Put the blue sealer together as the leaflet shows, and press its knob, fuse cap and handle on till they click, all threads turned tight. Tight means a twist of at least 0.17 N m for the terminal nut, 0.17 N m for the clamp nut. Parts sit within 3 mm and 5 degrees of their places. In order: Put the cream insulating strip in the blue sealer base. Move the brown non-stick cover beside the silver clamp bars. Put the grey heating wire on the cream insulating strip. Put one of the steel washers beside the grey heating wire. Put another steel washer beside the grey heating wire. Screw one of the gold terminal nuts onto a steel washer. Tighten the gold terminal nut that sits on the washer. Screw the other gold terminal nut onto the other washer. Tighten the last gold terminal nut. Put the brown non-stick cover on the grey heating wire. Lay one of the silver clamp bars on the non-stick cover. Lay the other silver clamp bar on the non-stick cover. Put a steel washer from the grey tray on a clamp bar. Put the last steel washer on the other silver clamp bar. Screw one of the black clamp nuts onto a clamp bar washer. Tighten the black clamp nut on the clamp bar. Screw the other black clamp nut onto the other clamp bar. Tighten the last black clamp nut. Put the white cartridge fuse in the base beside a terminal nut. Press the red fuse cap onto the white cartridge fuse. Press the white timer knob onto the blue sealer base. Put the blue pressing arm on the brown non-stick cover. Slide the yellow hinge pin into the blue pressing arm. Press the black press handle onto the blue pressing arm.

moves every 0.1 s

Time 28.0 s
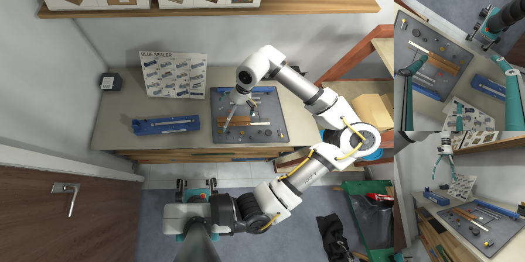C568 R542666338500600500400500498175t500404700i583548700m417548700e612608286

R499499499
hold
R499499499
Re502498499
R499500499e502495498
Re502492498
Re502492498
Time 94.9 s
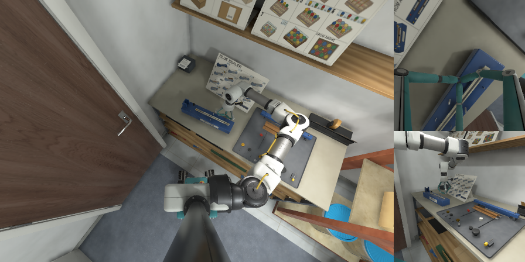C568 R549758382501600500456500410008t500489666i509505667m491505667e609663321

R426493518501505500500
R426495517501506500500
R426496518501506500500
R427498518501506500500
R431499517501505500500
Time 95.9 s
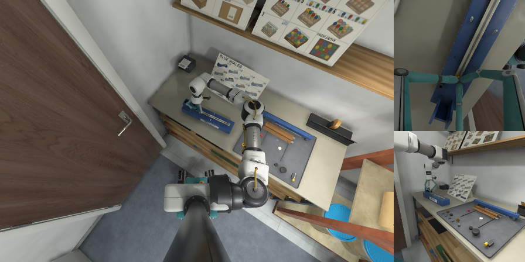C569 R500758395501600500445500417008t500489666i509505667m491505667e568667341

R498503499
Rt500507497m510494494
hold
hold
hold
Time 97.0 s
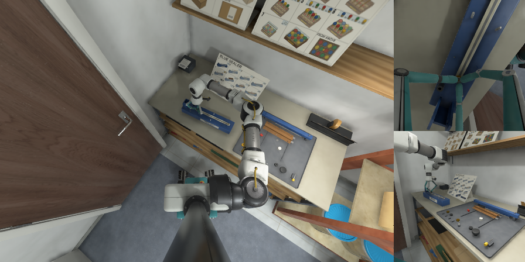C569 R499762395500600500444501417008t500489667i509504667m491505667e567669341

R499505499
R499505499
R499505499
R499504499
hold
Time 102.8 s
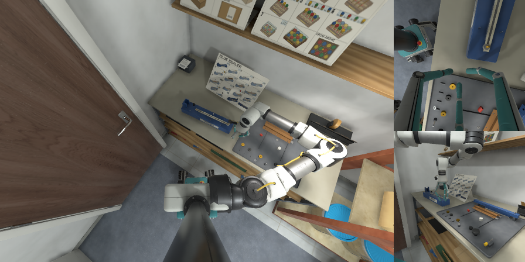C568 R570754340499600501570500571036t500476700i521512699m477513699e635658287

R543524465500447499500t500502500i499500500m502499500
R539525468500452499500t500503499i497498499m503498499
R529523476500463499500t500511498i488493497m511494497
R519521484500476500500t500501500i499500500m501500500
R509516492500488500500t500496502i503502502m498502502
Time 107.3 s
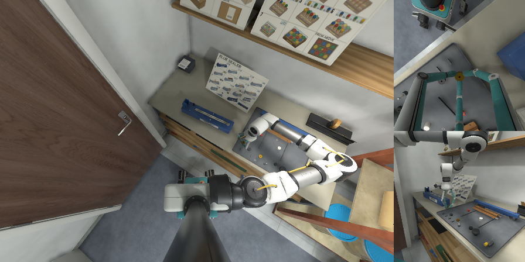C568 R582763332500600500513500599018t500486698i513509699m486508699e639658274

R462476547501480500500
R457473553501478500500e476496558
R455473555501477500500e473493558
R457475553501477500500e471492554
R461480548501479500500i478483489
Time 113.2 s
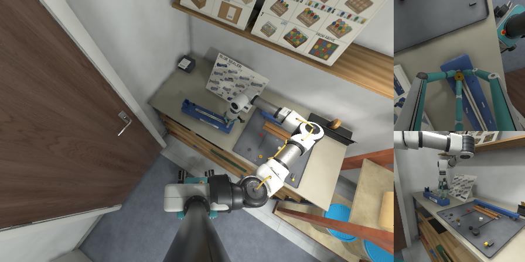C568 R557755365499600500400499497018t500484699i513507699m486507698e622661308

R500499499500566500500
R500499499500556500500t500515495i483488493m515487493
R499499498500538500500t500505499i494496498m505495498
R499499498500520500500t500499500i501500500m499500500
Rt500498500i501500500m499500500
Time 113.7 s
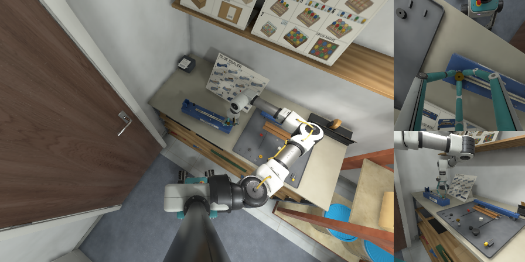C568 R557755365499600501417499556020t500484699i514508699m485508699e622663307

Rt500498500i501501500m499500500
R499499499t500498500i502501500m499500500
Rt500497500i502501500m498500500
Rt500498500
hold
R499498499500491500500t500499500i502501500m499501500
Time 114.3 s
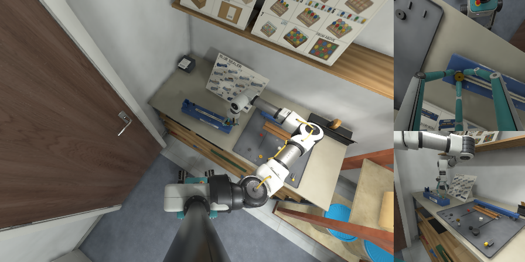C568 R557755365499600501418499557027t500480699i517509699m482509699e622663307

R499498499500475500500m499502500e501497499
R499498499500457500500t500499500i502502500
R499498500500443500500
R499498499500434500500t500499500
R499498499500430500500e500497501
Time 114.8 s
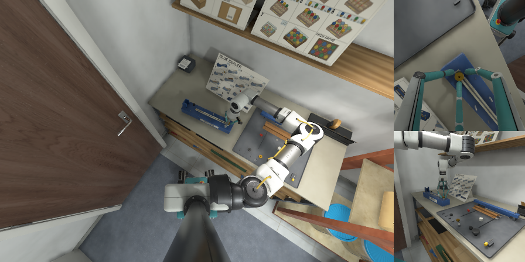C568 R557755365499600500400499499031t500478699i519511699m481511699e622662308

R499498499500429500500
R499498500500428500500
R500498500500428500500
R500499499500428500500
R499499499500429500500e499498501
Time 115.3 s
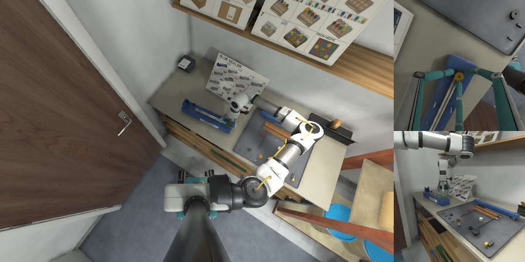C568 R557754365499600498453498412031t500478699i519511699m481511699e622661309

R499499499501429500500
R498498499501428500500
R499499498500428500500e500498500
R499499498500428500500
R499499499500428500500
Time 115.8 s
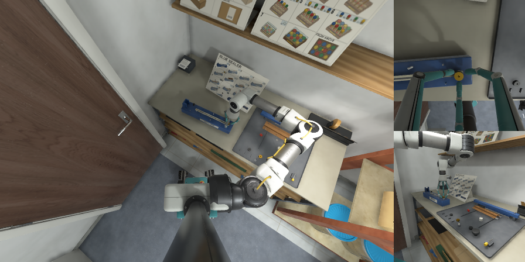C568 R557755365501600499555498416031t500478699i519511699m481511699e621661309

R499499499500428500500e501498499
R499498499500429500500
R499498499500429500500
R499498499500428500500e502498498
R499499499500428500500
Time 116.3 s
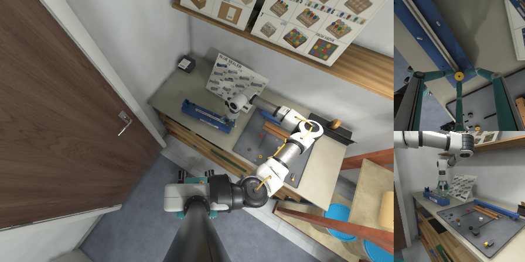C568 R557755365501600500600499508031t500478699i519511699m481511699e621660309

R499499499500428500500
R499499498500428500500e503497497
R499499498500428500500
R499498499500429500500
R499498499500429500500
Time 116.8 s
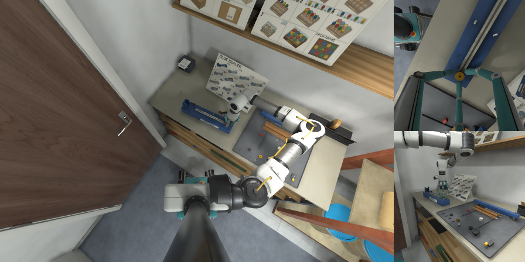C568 R557755365501600501550499586031t500478699i519511699m481511699e622658309

R500499499500432500500
R500499499500439500500e502497498
R499499499500454500500t500504500i496498500m503498500
R499498500500472500500
Rt500504500i496498500m503499500
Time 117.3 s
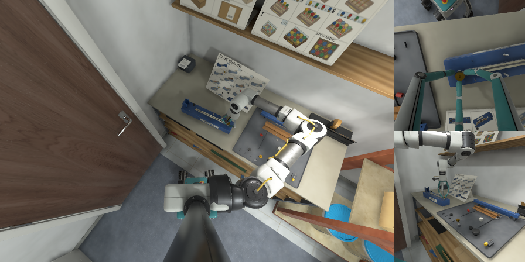C568 R557754365499600501462499593026t500481699i517510699m483509699e622657308

Rt500504500i496498500m503499500
R499499499i500500501m503499500
Rt500499501m503498501
Rt500504498i492495497m506497498
Rt500509497i487492495m510494496
Rt500510497i486492495m511493495
Rt500511496i485492494m513492494
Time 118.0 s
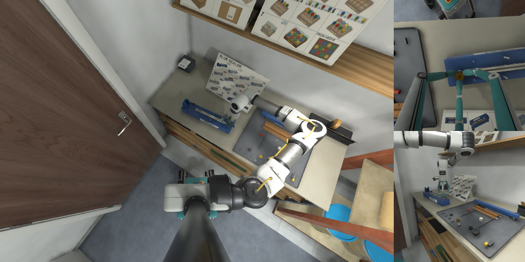C568 R557754365499600501459499591019t500484699i515508699m487508699e622657309

R499498499500509500500t500512496i482491493m516491493
R499498499500524500500
R499498499500542500500
R499498499500557500500i482492493m515490493
R499498499500565500500
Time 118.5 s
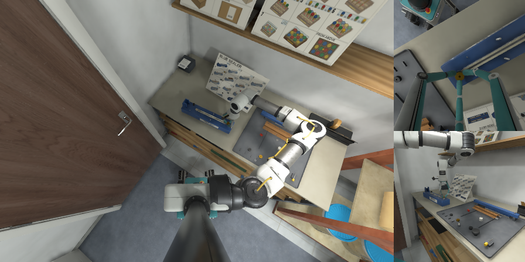C568 R557754365500600501509499600018t500485698i515507699m487508698e622658308

R499498499500569500500e500499500
R499498499500570499500
R499498499500571499500t500514495i479492492m518488493
R499498499500571499500t500516494i476490490m520487491
R499498499501571500500t500518493i474489489m523486489
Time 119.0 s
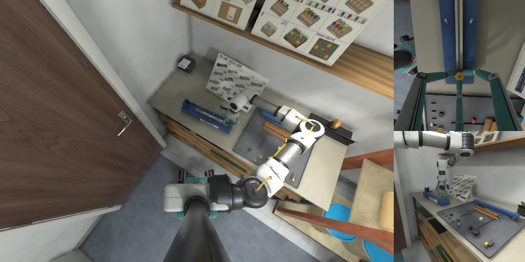C568 R557755365501600500591499542018t500485698i514507699m487508698e621658309

R500498499501571500500
R500498499500571500500e501500499
R500498499500571500500
R500498499500570500500
R500498499500570500500
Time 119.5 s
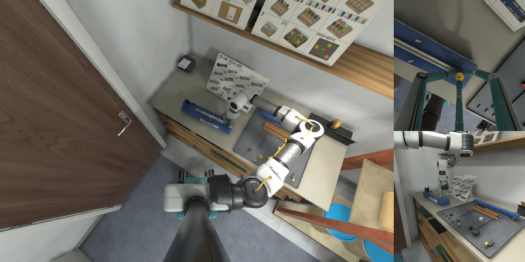C568 R557755365501600499581499442018t500485698i514508699m486507698e621659309

R500498498500570500500
R500498498500571500500
R500498498500571499500e501502498
R499498498500571500500i475490490
R499498498500571500500
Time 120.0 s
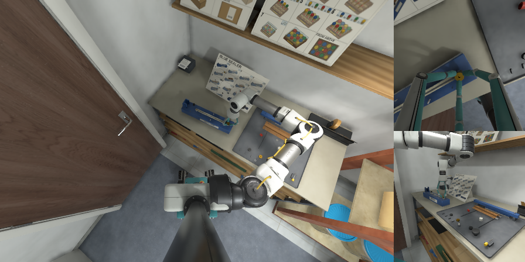C568 R557755365500600499500499400018t500485698i513508699m486507698e622661309

R499498498500571500500e502500498
R499498498500570500500
R499498499500570500500
R499498498500571500500
R499498498500571500500
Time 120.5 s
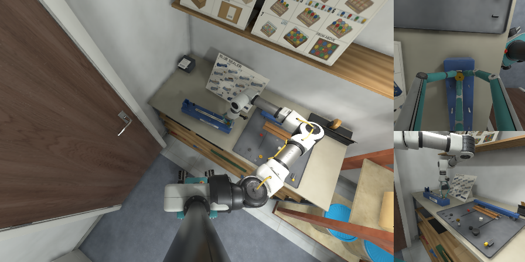C568 R557755365499600500409499460018t500486698i513509699m486507698e622661308

R498498499500571500500e501502498
R498498499500567500500
R498498499500560500500
R499498499500545500500t500508498i488494496m513493496
R499498499500527500500t500501500i499500500m500500501
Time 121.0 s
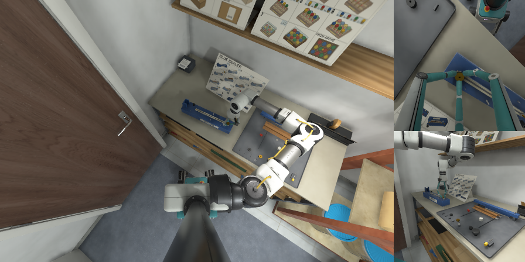C568 R557755365499600500410499544019t500485698i514509699m486508699e622663307

R499498499500512500500t500499500i501501500m499500500
Rt500499500m499500500
Rt500498499i501501499m498500499
Rm498501499
Ri501501500
hold
R499499499500497500500t500498501i502501501m499501501
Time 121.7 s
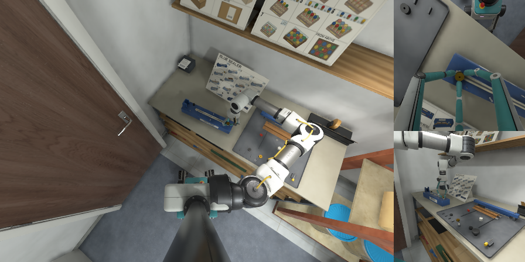C568 R557755365499600500413499550025t500482697i516511699m482510698e622663307

R499498499500484500500t500497502i503501501e500498500
R499498499500467500500t500497502m499501501
R499498500500450500500t500498501i502500500
R499499499500439500500
R499499499500433500500t500499500e500496501
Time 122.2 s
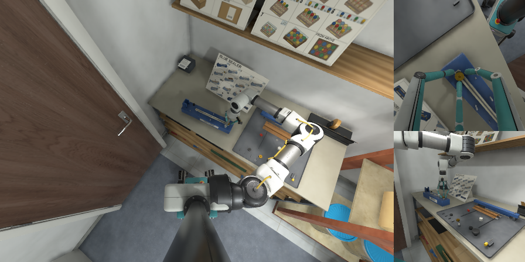C568 R557755365498600500400498501031t500478699i519511700m481511699e622662308

R499499499500431500500
R499499499501431500500
R499499499500431500500
R499499499500430500500
R499499499500430500500e499499501
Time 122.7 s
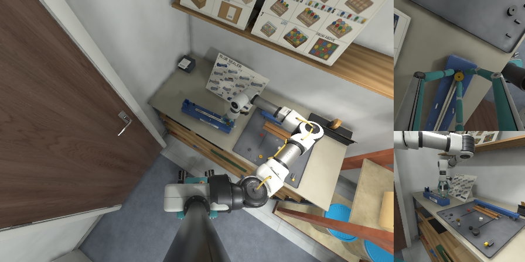C568 R557755365499600498448498415031t500478699i519511700m481511699e622661309

R499499499501430500500
R499498499501430500500
R499498499500430500500e500496501
R499498499500430500500
R499499499500430500500
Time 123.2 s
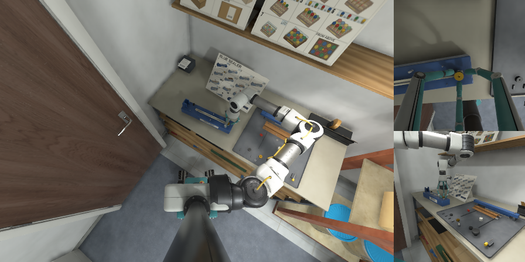C568 R557754365501600498548498412031t500478699i519511700m481511699e621660309

R499499499500430500500
R499499498500430500500
R498499499500430500500e501497499
R498498499500430500500
R499498499501430500500
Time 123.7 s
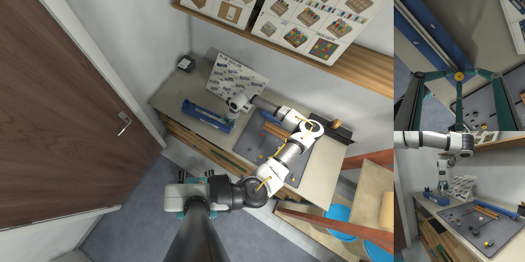C568 R557755365501600500600499497031t500478699i519511700m481511699e621659310

R499499498500430500500
R499499499500431500500
R499499499500431500500e502496498
R499499499500430500500
R500498499500430500500
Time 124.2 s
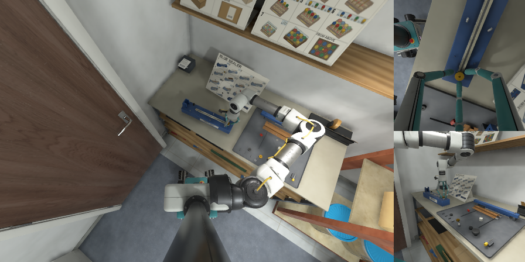C568 R557755365501600501553499585031t500478699i519511700m481511699e622658309

R500499499500431500500
R500499499500437500500
R499499499500446500500t500503500i498498500m502499500
R499498499500464500500t500505500i496497500m504498500
R499499499500481500500t500505500i496498500m504498500
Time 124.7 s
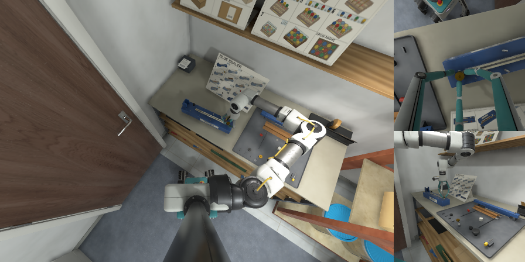C568 R557755365499600501469499595027t500481699i518510700m483510699e622658308

R499499499t500505500i495498500m504498500
Rt500503499i495498499m504498499
Rt500509497i488493496m512493496
Rt500514495i482489492m518490493
Ri482489492
Ri483490493
R499498499500509500500i483491493
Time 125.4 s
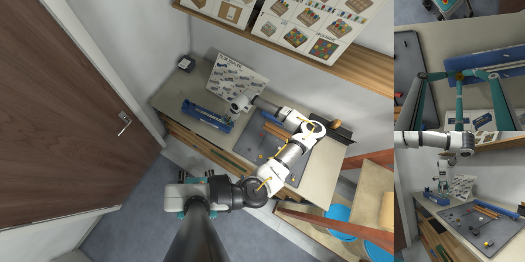C568 R557755365499600501464499593018t500485699i514507699m486508699e622658308

R499498499500524500500e500497500
R499498499500542500500m517490493
R499498499500556500500
R499498499500565500500
R499498499500569500500i481493493m515489493
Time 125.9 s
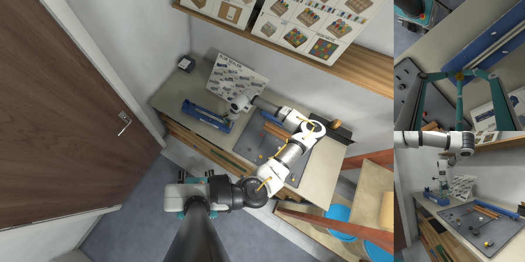C568 R557755365500600501524499597018t500485699i515506699m487508699e622658309

R499498499500570499500
R499498499500570499500i480493493m516488493e499501501
R499498499500570500500t500515495i479492492m518487492
R500498499500570500500t500517494i476491491m520486491
R500498499500570500500t500519493i474489489m523485489e500501500
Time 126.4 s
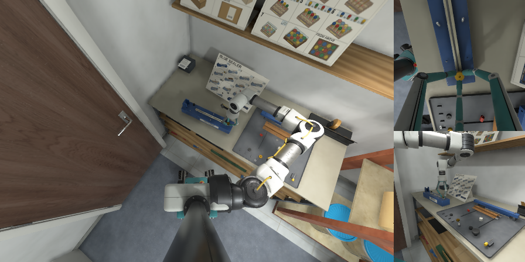C568 R557755365501600500596499528018t500485699i514507699m487508699e621660309

R500498499500570499500
R500498499500570499500i474490489
R500498498500570500500
R500498498500570500500
R500498498500570500500e501502498
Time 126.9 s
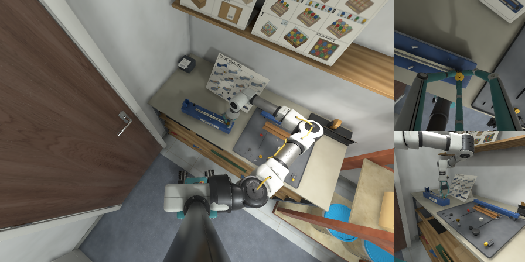C568 R557755365501600499573499431018t500485699i514507699m486507699e621660309

R500498498500570499500
R499498498500570499500
R499498498500570500500e502500498
R499498498500570500500
R499498498500570500500
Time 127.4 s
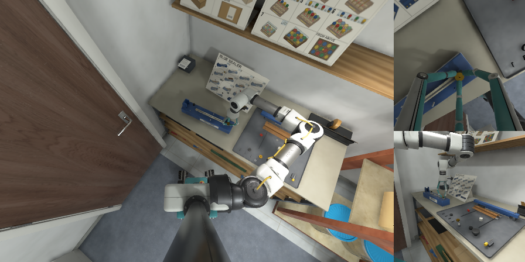C568 R557755365500600499488499401018t500485698i513507699m486507699e622661309

R499498498500570500500
R499498498500570500500
R499498498500570500500e502501497
R499498498500570500500
R498498499500570500500
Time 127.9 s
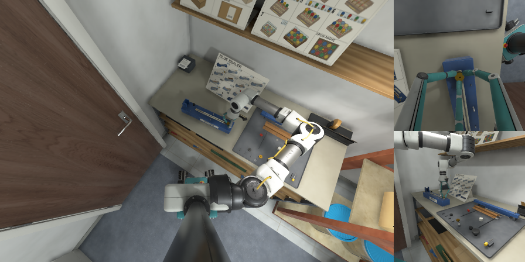C568 R557755365499600500408499461018t500485698i513508699m486508699e622661308

R498498499500566500500
R498498499500560500500t500517494m525485489
R499498499500545500500t500509497i487495495m513492495
R499498499500527500500t500501500i499500500m500500501
R499498499500512500500t500499500i501500500m499500500
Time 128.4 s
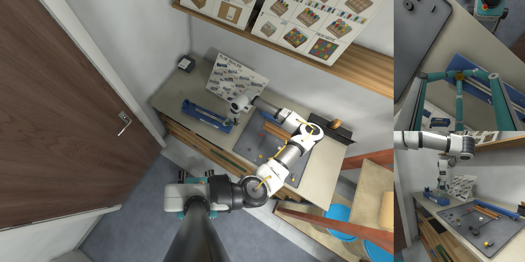C568 R557755365499600501412499547019t500485699i514508699m486508699e622663307

Rt500498500i501501500m498500500
Ri501501499m498500499
Rt500498500i501502500m498501500
Rt500498500i502502500m498501500
Rt500498500m498501500
R499499499500497500500t500498500i502501500m499501500
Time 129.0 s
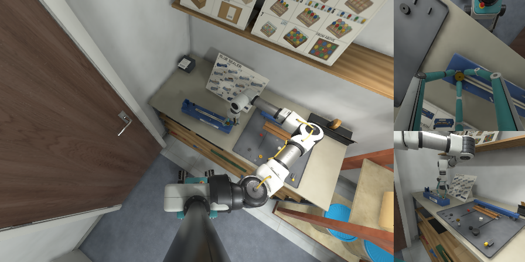C568 R557755365499600500413499550028t500481699i518511699m482510699e622663307

R499499499500484500500t500497500i502501500m499501500e501498499
R499499499500468500500
R499498500500451500500t500499500m499501500
R499499499500439500500t500499500e499498501
R499499499500433500500t500500501
